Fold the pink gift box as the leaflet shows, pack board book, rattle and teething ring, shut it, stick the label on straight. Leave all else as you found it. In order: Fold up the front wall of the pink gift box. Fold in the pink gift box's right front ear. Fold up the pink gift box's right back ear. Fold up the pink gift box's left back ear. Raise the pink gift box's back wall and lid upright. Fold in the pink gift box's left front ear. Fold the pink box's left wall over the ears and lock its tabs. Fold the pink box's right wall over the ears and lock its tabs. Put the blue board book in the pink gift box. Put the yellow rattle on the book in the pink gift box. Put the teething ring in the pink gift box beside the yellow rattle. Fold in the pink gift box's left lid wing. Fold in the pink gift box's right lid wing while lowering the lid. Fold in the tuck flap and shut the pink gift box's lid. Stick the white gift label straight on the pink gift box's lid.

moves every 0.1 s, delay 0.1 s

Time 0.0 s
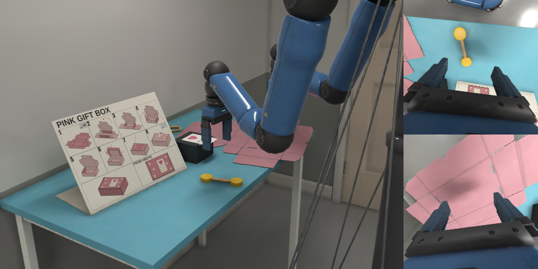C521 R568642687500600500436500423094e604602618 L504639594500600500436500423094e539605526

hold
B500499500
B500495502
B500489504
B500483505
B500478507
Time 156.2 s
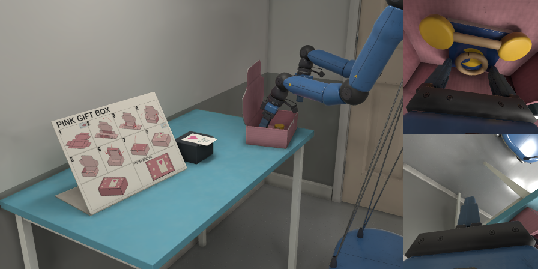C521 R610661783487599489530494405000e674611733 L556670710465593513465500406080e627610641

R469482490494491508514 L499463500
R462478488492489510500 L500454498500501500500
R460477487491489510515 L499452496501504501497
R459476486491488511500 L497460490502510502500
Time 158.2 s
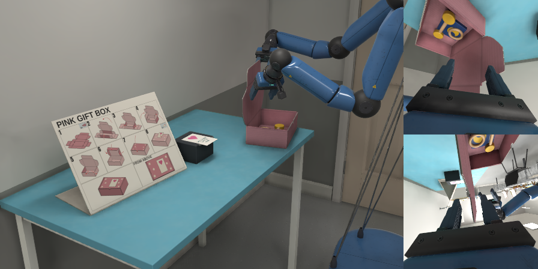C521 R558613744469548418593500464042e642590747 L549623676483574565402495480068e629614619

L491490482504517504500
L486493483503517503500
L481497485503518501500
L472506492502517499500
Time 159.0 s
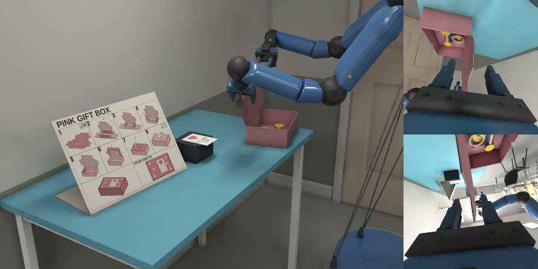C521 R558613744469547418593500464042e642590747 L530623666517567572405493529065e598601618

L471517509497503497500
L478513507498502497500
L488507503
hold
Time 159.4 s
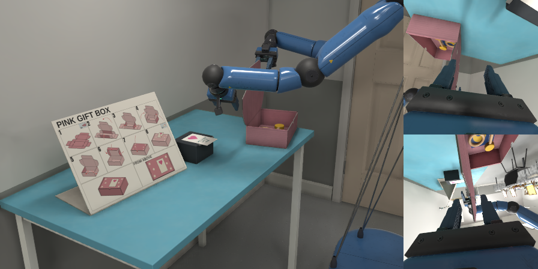C521 R558613744469547418593499464042e642590747 L517631670526567569407500536062e581586621

hold
hold
hold
R494503493500500501497 L501502506
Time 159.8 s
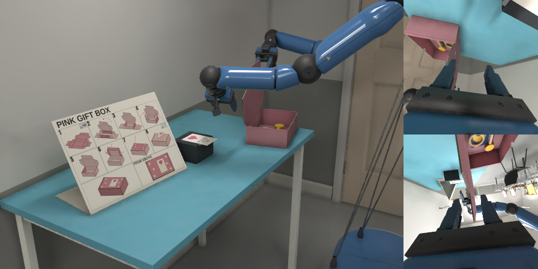C521 R558613744469547418593500464042e642590747 L516631670526568569406500535062e580584621

R488506486500500501494 L502503511
R487508478 L503502515
R488509472500500500492 L505500518
R491508472 L507499516
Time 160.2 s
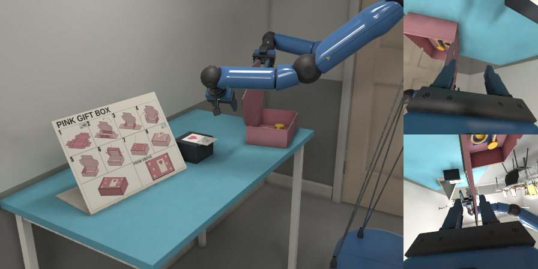C521 R554615738468547418593500464036e641590745 L516632674526568569406500535062e580585623

R492506476 L506499512
R496503486 L503499507
R499501496
hold
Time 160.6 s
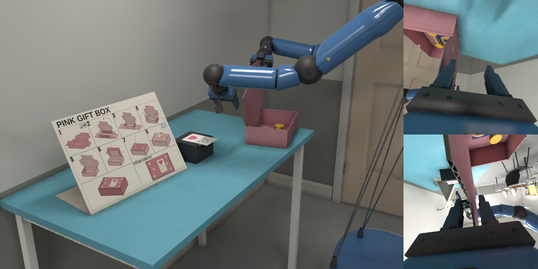C521 R551618728469547418593500464034e640592740 L519632680526568569406500535062e582586626

R500500501500500500483
hold
hold
hold
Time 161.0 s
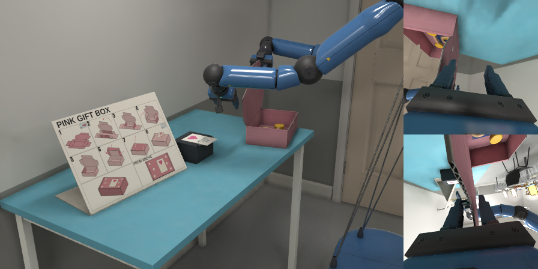C521 R550618729469547418593500464034e640592740 L519632680526568569406500535062e582586626

hold
hold
R500499500500500500483
hold
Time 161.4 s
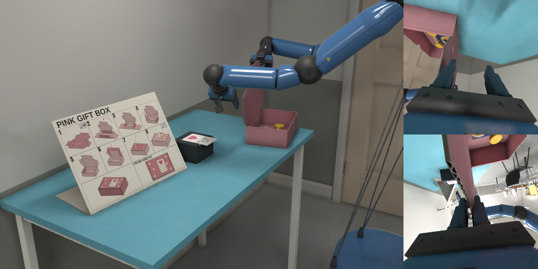C521 R551618729469547418593500464017e640592740 L519632680526568569406500535062e582586626

hold
hold
L502500499
L508502494
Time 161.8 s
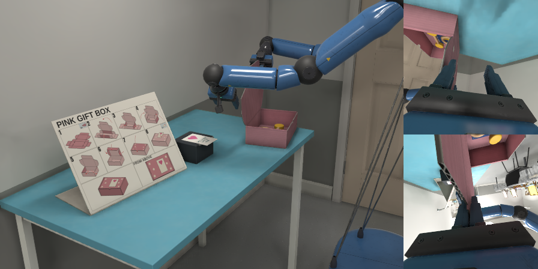C521 R551618729469547417594500465006e640592740 L519632680526568569406500535062e582586626

L515505490
R501500499 L522504492
L526500498
R500500500 L529499506
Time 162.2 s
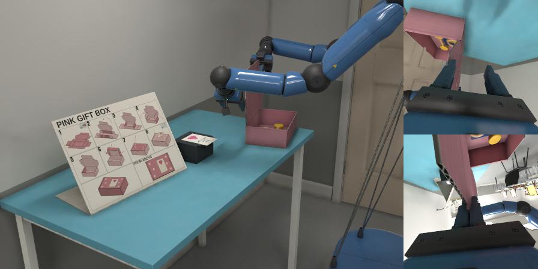C521 R551618728469547417594500465006e640592740 L526634677525568569406500535061e588593624

L529499515
L525500525
L518500533500500500495
L510501533
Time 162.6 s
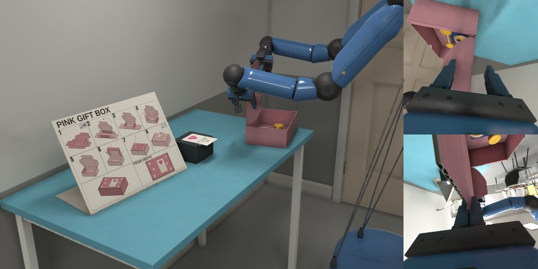C521 R551618729469547417594500465006e640591740 L537633684526568568406500535062e598601625

L503501529500500500468
L500500520
L500500512500500500460
L502500505500500500460
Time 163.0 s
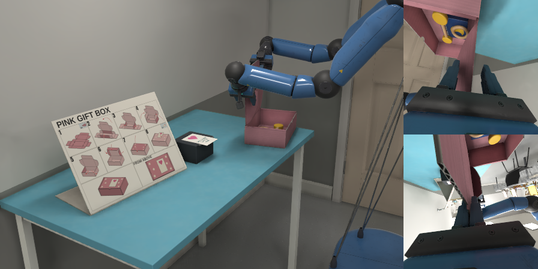C521 R551618729469547418593500465006e640592740 L538634695526569568407500536040e599600630

L503500500501499500467
hold
hold
L499500500500499500500
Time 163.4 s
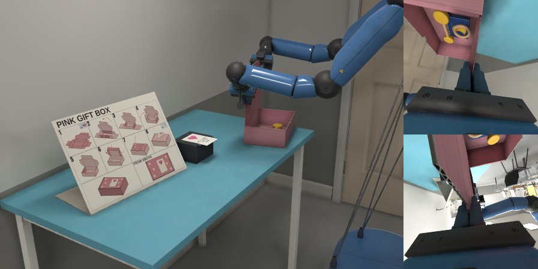C521 R551618728469547417594500466006e639591740 L539634696527568568407500536009e599600630

hold
R500500500500501500510
R500500500500501500508
hold
hold
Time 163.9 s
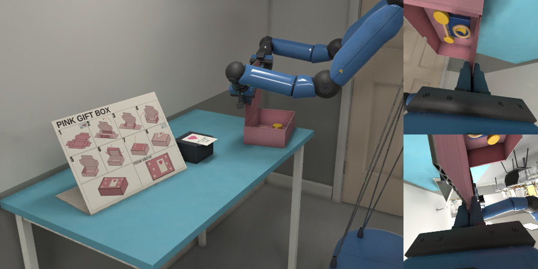C521 R551618729469547417594500465006e639591740 L539634696527568568407500537009e599600630

hold
hold
R500499500500500500515
hold
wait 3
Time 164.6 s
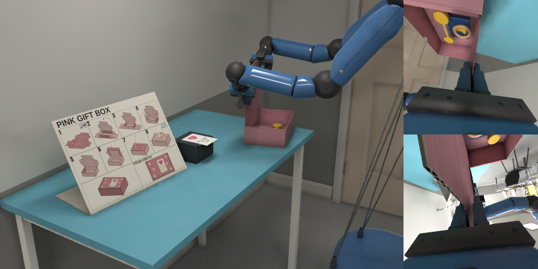C521 R551618729469547417594500465014e640591740 L539634696526568568407500536009e599600630

hold
hold
hold
R501500502
